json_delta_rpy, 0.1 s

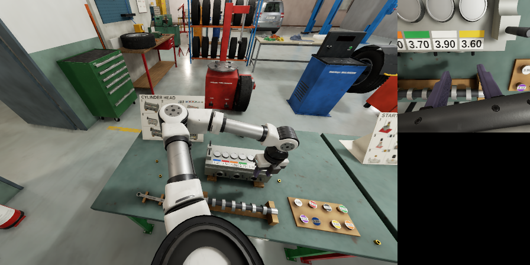R 581 -222 943, 0 0 -100, 21 -98 0, 45. Base. Camera 251 12 1478, 71 10 -69, 14 -99 0

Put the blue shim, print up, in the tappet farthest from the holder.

{"arm": {"position": {"x": -10.2, "y": -19.8, "z": -7.0}, "rotation": {"roll": 0.2, "pitch": -0.1, "yaw": -7.8}}}
